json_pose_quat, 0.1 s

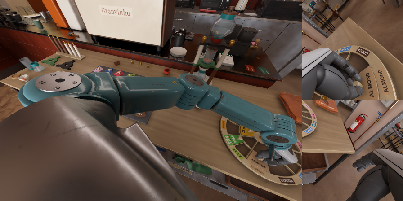R 328 -460 202, 0 0 -100, 94 -34 0, 96, tips 15 -12 123, 21 106 124, 4 106 125. L 524 -173 43, 0 0 -100, -56 83 0, 7, tips 14 -35 124, 23 -57 125, 6 -57 125. Base. Head 52 52. Camera 113 59 523, 39 49 -78, 78 -62 0
{"right": {"position": [0.328, -0.460, 0.202], "rotation": [0.001, -0.819, -0.574, 0.001], "gripper": 0.096, "thumb": [0.015, -0.012, 0.123], "index": [0.021, 0.106, 0.124], "middle": [0.004, 0.106, 0.125]}, "left": {"position": [0.524, -0.173, 0.043], "rotation": [0.001, 0.291, -0.957, 0.002], "gripper": 0.007, "thumb": [0.014, -0.035, 0.124], "index": [0.023, -0.057, 0.125], "middle": [0.006, -0.057, 0.125]}, "base": [0.000, 0.000, 0.000], "head": [0.902, 0.901]}

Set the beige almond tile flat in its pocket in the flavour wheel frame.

{"left": {"position": [0.523, -0.173, 0.041], "gripper": 0.000, "thumb": [0.014, -0.041, 0.122], "index": [0.023, -0.055, 0.124], "middle": [0.006, -0.055, 0.124]}}
